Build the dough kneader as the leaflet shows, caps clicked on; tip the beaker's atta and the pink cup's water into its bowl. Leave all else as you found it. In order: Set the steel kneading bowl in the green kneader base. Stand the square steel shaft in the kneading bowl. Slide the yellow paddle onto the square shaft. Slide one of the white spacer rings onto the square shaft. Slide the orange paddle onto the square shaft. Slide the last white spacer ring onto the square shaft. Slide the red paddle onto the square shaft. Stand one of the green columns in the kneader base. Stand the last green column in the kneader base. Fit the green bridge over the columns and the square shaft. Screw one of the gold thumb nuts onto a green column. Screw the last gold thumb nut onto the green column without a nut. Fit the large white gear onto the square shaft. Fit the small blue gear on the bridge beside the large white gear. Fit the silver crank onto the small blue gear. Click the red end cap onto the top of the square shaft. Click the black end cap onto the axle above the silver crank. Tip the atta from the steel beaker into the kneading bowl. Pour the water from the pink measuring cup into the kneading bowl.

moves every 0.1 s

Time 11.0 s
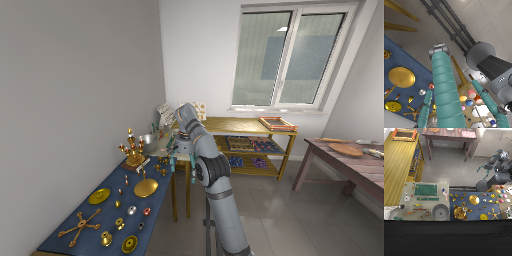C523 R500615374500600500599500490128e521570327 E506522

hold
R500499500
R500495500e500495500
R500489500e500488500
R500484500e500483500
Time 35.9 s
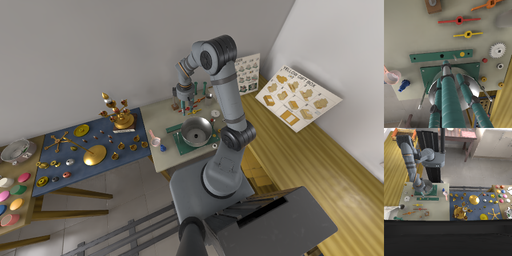C558 R495663384499600501549500587045e525554342 E478558

R470488550501502500500
R470488550
R470488550501501500500
R471489549502501500500
R471489549502501500500
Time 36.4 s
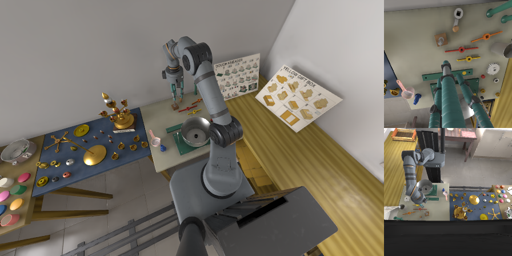C558 R480657411499600501551500586045e510566359 E478558

R474490544502501500500
R479492536501501499500
R485494525501501500500
R491497514
R497499507
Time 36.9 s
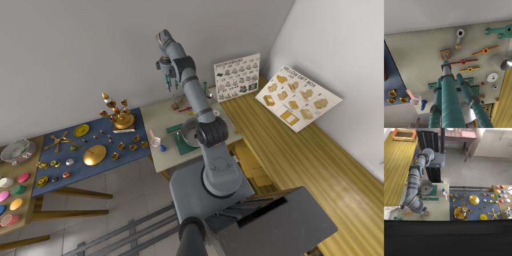C558 R471653424499600501552500585045e497583370 E478558

hold
R499500502
hold
hold
hold
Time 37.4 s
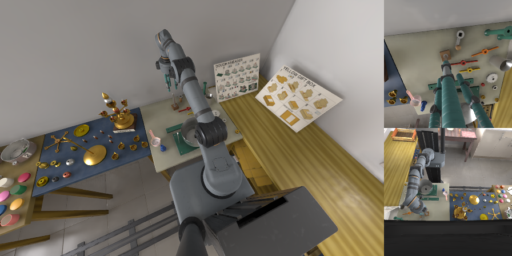C558 R471653425499600502552499585045e496584370 E478558

R501504500500502500500
R501510500500504500500
R501518500500504499500
R501523500500504500500
R501526501501504500500
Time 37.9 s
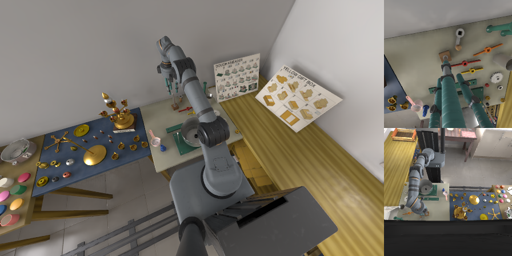C558 R472662425500600502558499581045e497585370 E478558

R501526501e505509502
R500522500500501500500e503512503
R500516501e501507502
R499510501e500504501
R500505500500500500462
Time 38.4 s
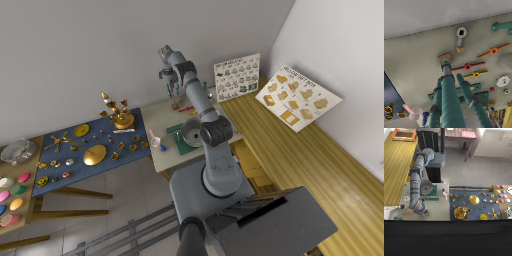C558 R472671425500600502560499580045e498589371 E478558

hold
hold
hold
R499500500
hold
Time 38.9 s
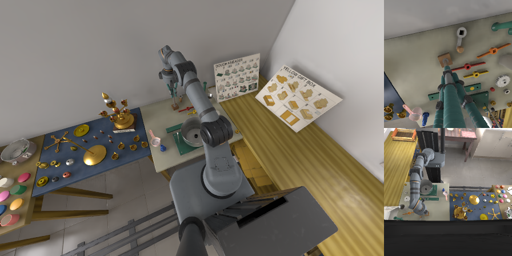C558 R472671425500600502560498580016e498590372 E478558

hold
hold
hold
R500498500
R500495500
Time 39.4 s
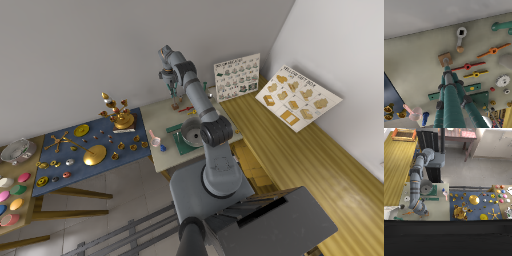C558 R472671425500600502560499580014e498589371 E478558

R500490500
R501485498
R506480491500502500500
R512477482500504500500
R519476470500506501500
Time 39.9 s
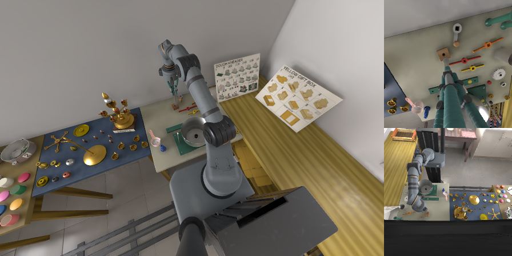C558 R475662420500600503563498578014e502580368 E478558

R524476460499508500500
R528477454499510500500
R528477451499511500500
R529477451498511500500
R530477451498511500500
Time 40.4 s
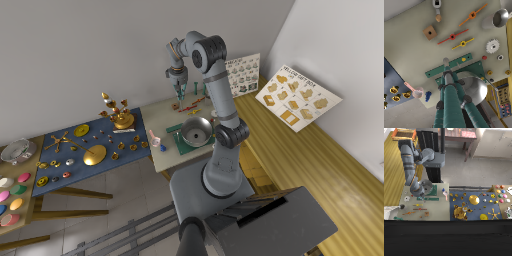C558 R490649395499600504576498565014e519557348 E478558

R530479452498511499500
R529482451498511499500
R528492452498511500500
R528503454498510500500
R527516457498510499500
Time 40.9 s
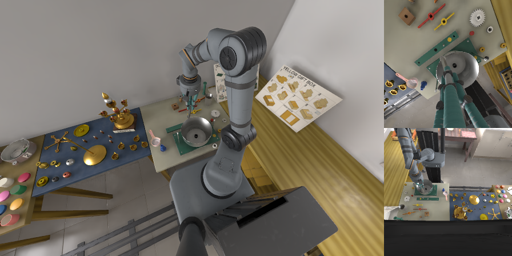C558 R505645370499600505588498548015e536544327 E478558

R525526459497509499500
R520528466497507499500
R516523473497506500500
R510516483e505503499
R505509492498501499500
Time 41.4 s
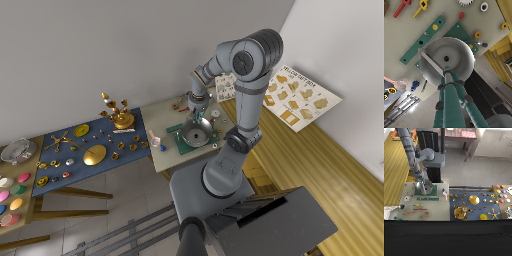C558 R514656356499600503592499539017e542542320 E478558

R502504497498501499500
hold
hold
R500499500
R501497500
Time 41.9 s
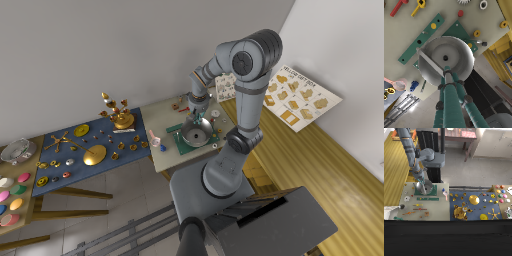C558 R514656355500600502593500538016e542543320 E478558

R502494498
R502492497
R502490497499501499500
R502489497498501499500
R502490497498501499500
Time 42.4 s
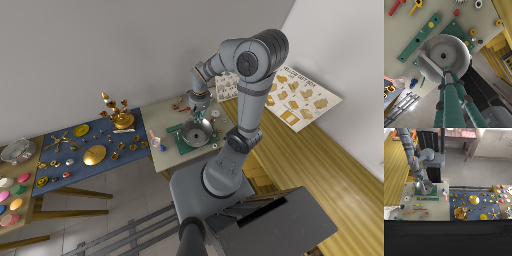C558 R515652353501600499593499537015e544542318 E478558

R502491497498501499500
R501493498498501499500
R501496499
hold
hold
hold
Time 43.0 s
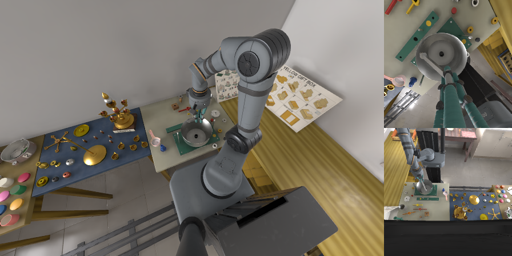C558 R516649353503600497593499536015e544541318 E478558

hold
R499499500499501499500
R499499500498502498500
R500500500496503497500
R500501499494504496500
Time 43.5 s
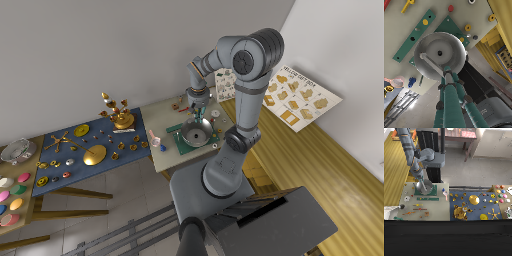C558 R516649353506599492595497533015e542542320 E478558

R499502500493506494500
R499502500492507493500
R498502500492506493500
R499502500492506494500
R499503499492507494500
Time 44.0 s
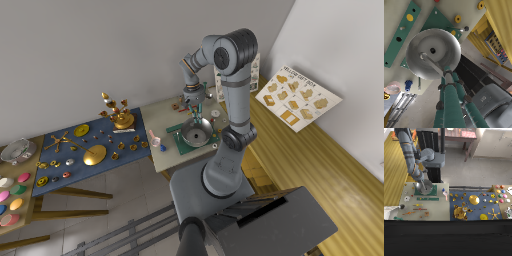C558 R516651352516595474597489522015e533546331 E478558

R499504499492507494500
R499504500491506493500
R499504500491506493500
R498504500492506493500
R499505500492506494500
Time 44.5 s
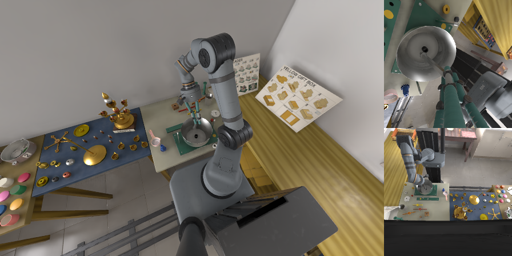C558 R515653352524587456597479513015e524553343 E478558

R498505499492507494500
R499505500492507494500
R499505500492506494500
R499504500493505495500
R499503500496503496500
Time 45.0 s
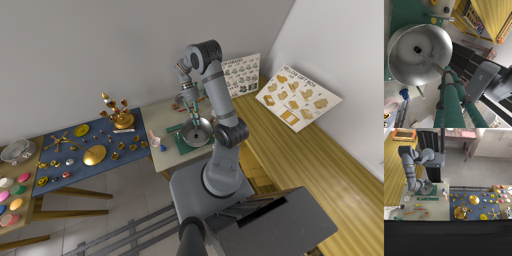C558 R514656352527576441595470505015e518562354 E478558

R499502500498502498500
R500501499499501499500
R500500500
hold
hold
R500502500
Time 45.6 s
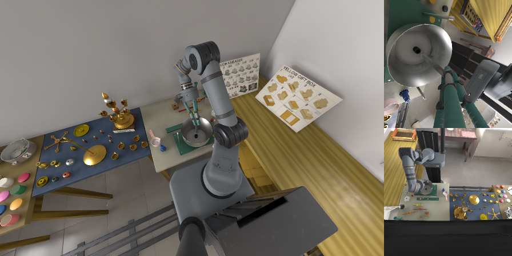C558 R514656352527575440595469505015e517564356 E478558

R500504499500501500500
R500507499
R500510499500501501500
R500511499500501501500
R501510500500501501500
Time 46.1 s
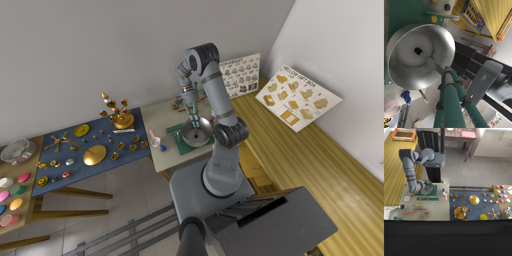C558 R514661352526575439595470503015e516566358 E478558

R500509500
R500507500
R500506500
R500505500
R500503500
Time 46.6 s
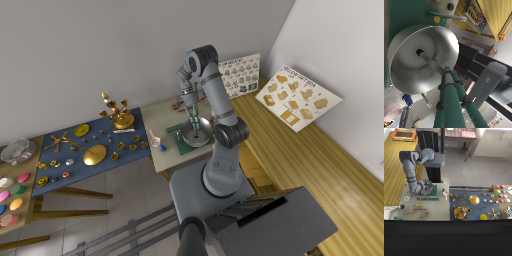C558 R514665352525575439595470503015e516568359 E478558

hold
R500500500
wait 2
R500500500
R500501500
R499502500
R499503501
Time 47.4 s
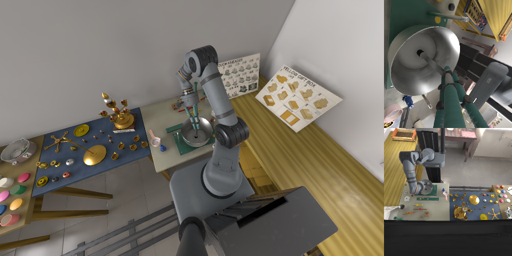C558 R514666352525575439595470503015e516569360 E478558

R500504501
R500504500
hold
R500502500
hold
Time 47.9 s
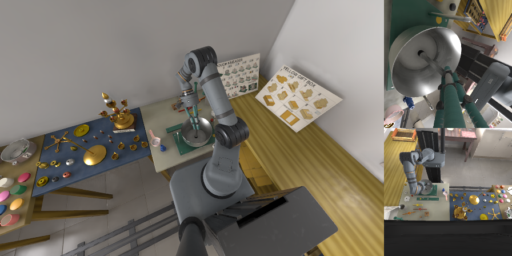C558 R514667352525575439595470502015e515570360 E478558

hold
R500502500500500500517
hold
hold
hold
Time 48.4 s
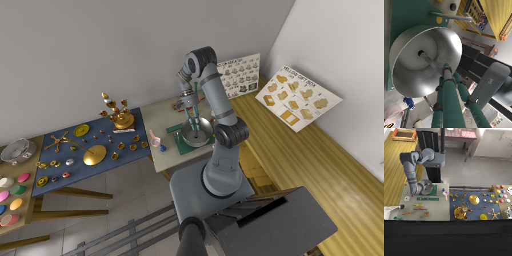C558 R514668352525575439595470502032e515570360 E478558

hold
hold
R500499501
R499496502
R498490505
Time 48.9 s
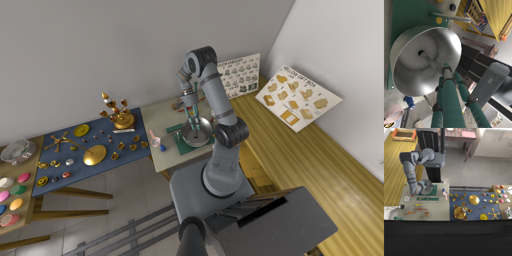C558 R514666352525575439595470503032e515570360 E478558

R497483508500499501500
R497483516502496504512
R497488526504492508500
R498498536507487513500
R498510544509482516500
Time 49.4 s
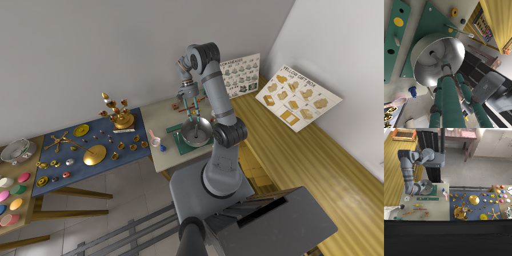C558 R512661366521584449598484516044e518566360 E478558

R499519549511478518500e511507505
R499523550512477518500
R499527550513476517500
R499530550514476515500
R498533549515476513500
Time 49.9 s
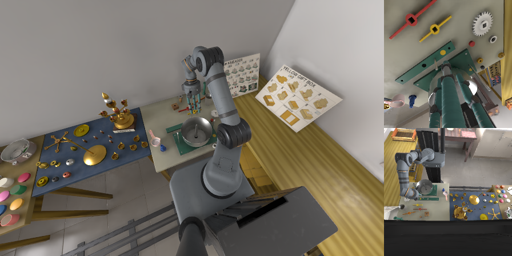C558 R512675393511597477583504556044e523571364 E478558

R499535547515476512500
R499531542514478510500
R500525535512482508500
R499518524509487505500
R499511514506493503500
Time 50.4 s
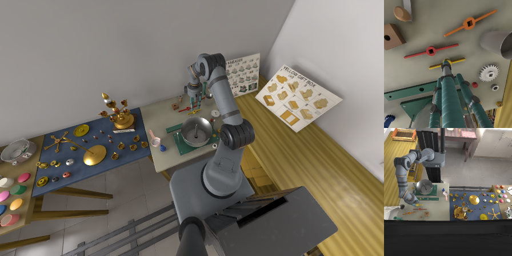C558 R512689411501600498559501581044e527579368 E478558

R499505506503497502500
hold
R500500500501500500500
hold
hold
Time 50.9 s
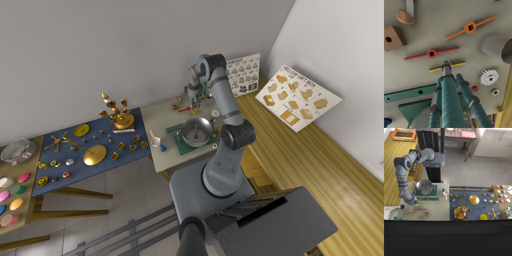C558 R512690412500600501558500581044e527580368 E478558

R500504500
R501508500
R501514500
R500519500
R500521500
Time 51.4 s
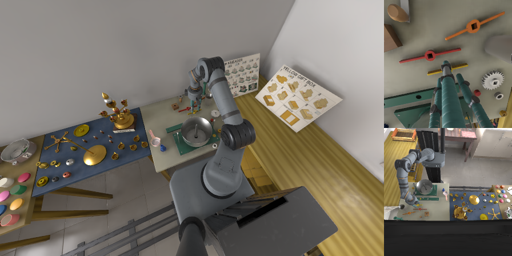C558 R512696412500600500558500581044e527583369 E478558

R500519500
R500515500
R500511500
R500507500
R500504500500500500475
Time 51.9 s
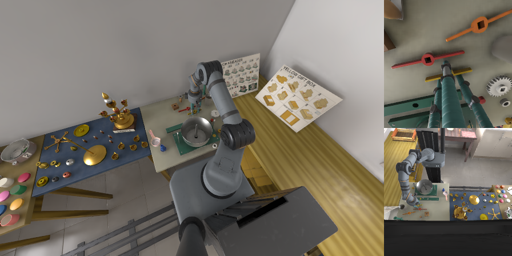C558 R512703412500600500558500581044e526589371 E478558

hold
hold
hold
hold
hold
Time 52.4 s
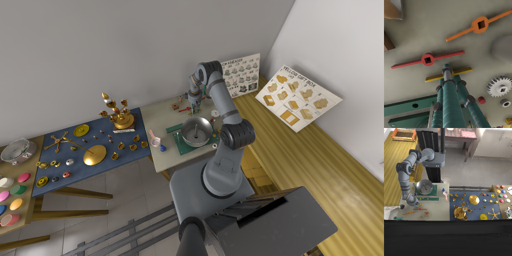C558 R512703412500600500558500581027e526589371 E478558

R500499500
R500496499
R500491498e503495495
R500482493
R501473486
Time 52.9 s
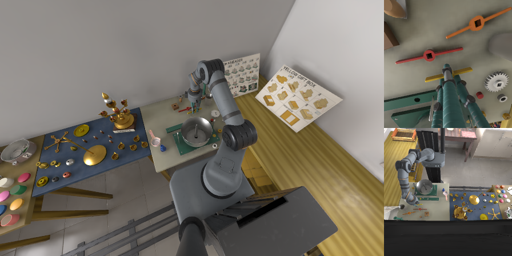C558 R512697410500600501558499581027e527586369 E478558

R501465477500501500500
R501460469
R501458465
R501457462
R501459460498501500500
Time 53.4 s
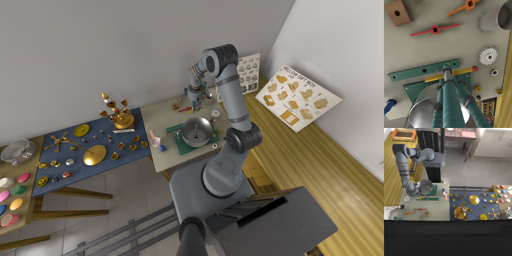C558 R512678395500600502559498581027e531565353 E478558

R501462457
R501466454
R501469452499501500500
R501471452
R501473454498501499500
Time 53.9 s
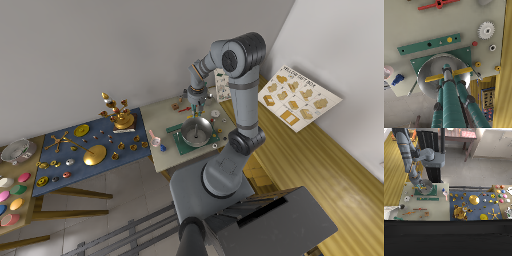C558 R513657368499600502560498580027e539548331 E478558

R501478460
R501484469
R500490481
R500495490
R499498497499501500500
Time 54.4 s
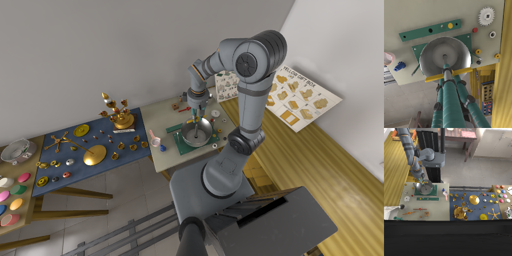C558 R513651356500600501561499580027e544542319 E478558

hold
R500500500
hold
hold
R500502499
R500504498
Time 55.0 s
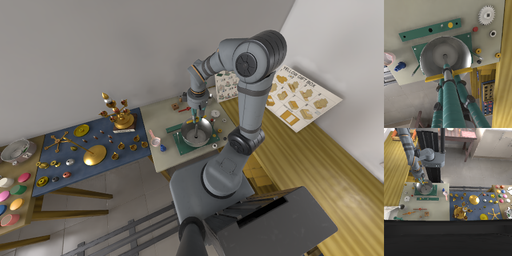C558 R513651356500600500561500579027e544543319 E478558

R501508496
R501511495501499500500
R501512495
R501512496
R500512498
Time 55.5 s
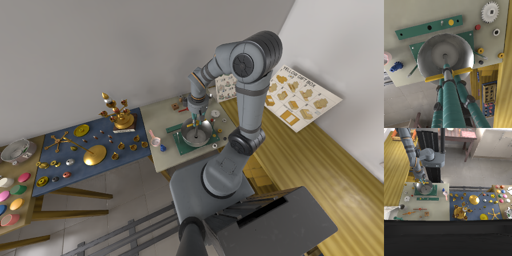C558 R513658353500600501561499579027e542543320 E478558

R500511499
R500508500
R500507500
R500507500
R500507500e499504502
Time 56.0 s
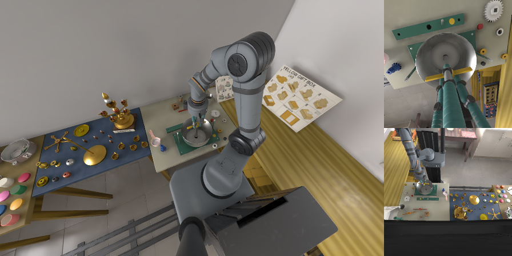C558 R513662353500600501561499579027e540545322 E478558

R500506500e499505502
R500505500
R500504500
hold
hold
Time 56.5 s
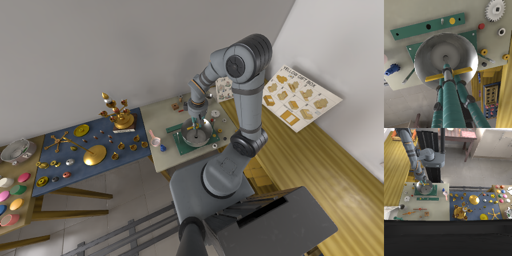C558 R513664353500600501561499579027e539546323 E478558

R500500500
hold
hold
R500503500
R500507500
R500512500
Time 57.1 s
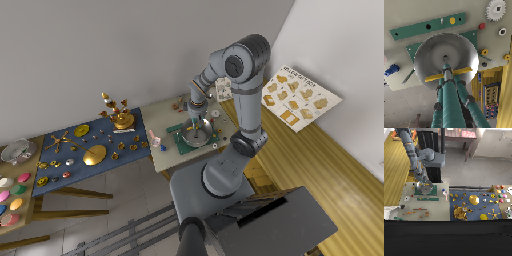C558 R513665353500600501561499579027e539547324 E478558

R500517500
R500521500
R500523500
R500523500
R500523501
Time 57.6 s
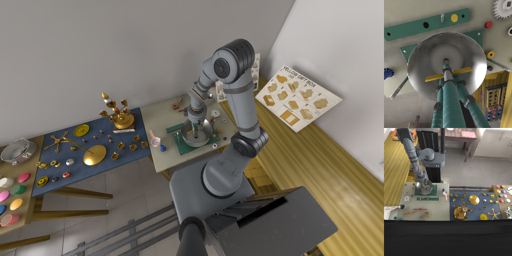C558 R513677353500600501561499579027e533552330 E478558

R500523501
R500523500
R499522500
R500520500
R500516500
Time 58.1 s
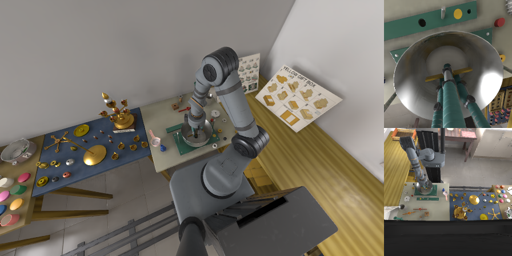C558 R513690353500600501561499579027e527560337 E478558

R500512500
R500507500
R500504500
hold
hold
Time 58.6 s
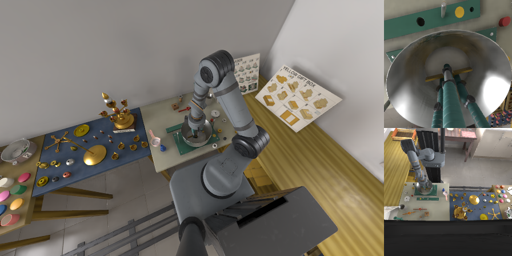C558 R513693354500600501561499579027e525563339 E478558

R500503500500500500514
hold
hold
hold
hold
